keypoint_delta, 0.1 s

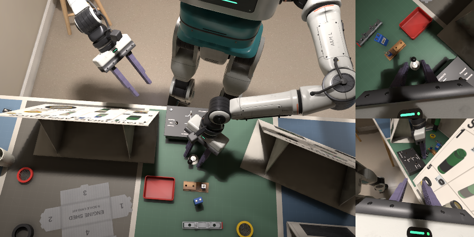R -123 898 469, 53 72 -45, -65 0 -76, 50. L 51 1005 252, -24 93 -29, -76 0 65, 45. Base. Camera 1023, 0 93 37, 100 0 0

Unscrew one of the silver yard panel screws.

R500500500500501500500501499 L500500500 B500500500
